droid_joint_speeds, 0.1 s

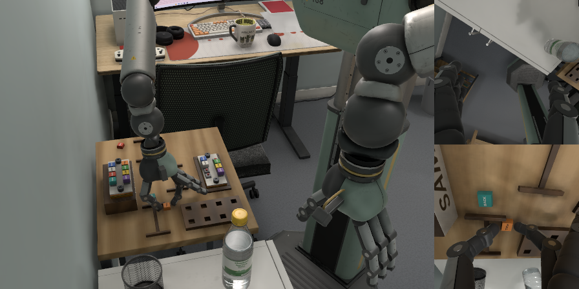R joints 75 34 -113 87 -50 -3 -23, 507 -162 840, -1 19 -98, -96 28 7, 22, tips 0 -20 144, 23 101 131, 0 19 146, -23 100 132. L joints -51 133 38 114 -61 15 -120, 484 309 1095, 0 0 -100, 0 -100 0, 126, tips 0 76 145, 23 -74 147, 0 -74 147, -23 -74 147. Torso joints 872. Camera 935 525 1629, -53 -60 -60, -76 65 1

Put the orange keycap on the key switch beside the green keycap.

[-0.01, -0.02, 0.00, -0.05, 0.01, 0.03, -0.02, 0.83, 0.000, 0.000, 0.000, 0.000, 0.000, 0.000, 0.000, 0.000, 0.000, 0.000, 0.000, 0.000, -0.01, 0.01, 0.00, -0.01, 0.00, 0.01, 0.00, 0.00, 0.000, 0.000, 0.000, 0.000, 0.000, 0.000, 0.000, 0.000, 0.000, 0.000, 0.000, 0.000, -0.001]
